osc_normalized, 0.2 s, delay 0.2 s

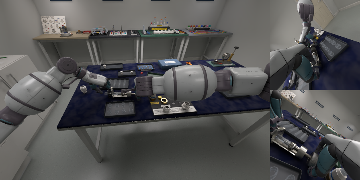R 783 -39 35, 25 -1 -97, 97 -2 25, 41, tips 23 11 153, 22 91 155, 9 55 79. L 770 182 60, 27 -12 -95, -1 99 -13, 18, tips 21 -32 153, 22 -85 155, 9 -55 93. Base. Head -1 40. Camera 251 -2 505, 76 -2 -64, -2 -100 0

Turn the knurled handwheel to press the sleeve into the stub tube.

[0.000, 0.000, 0.000, 0.000, 0.000, 0.000, 0.35, -0.003, 0.011, -0.004, 0.003, 0.008, 0.001, 0.000, 0.003, 0.007, 0.000, 0.000, 0.000, 0.000, 0.000, 0.000, 0.72, 0.000, 0.000, 0.000, 0.000, 0.000, 0.000, 0.000, 0.000, 0.000, 0.000, 0.000, 0.000, 0.000, 0.000]
